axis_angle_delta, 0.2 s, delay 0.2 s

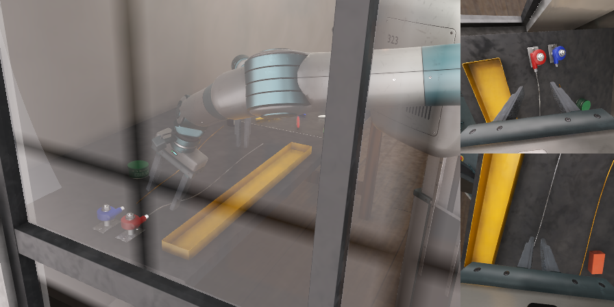R 193 -649 57, 0 0 -100, 75 -67 0, 17. L 560 -326 88, 22 -34 -91, 52 -75 41, 70. Camera 836 731 654, -37 -85 -39, -92 39 1

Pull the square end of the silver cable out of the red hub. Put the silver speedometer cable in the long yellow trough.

right position: -0.2 0.0 -2.6; rotation: -0.04 0.00 -1.00 8.9
left position: 1.0 -1.0 -2.8; rotation: -0.45 -0.48 0.75 2.8
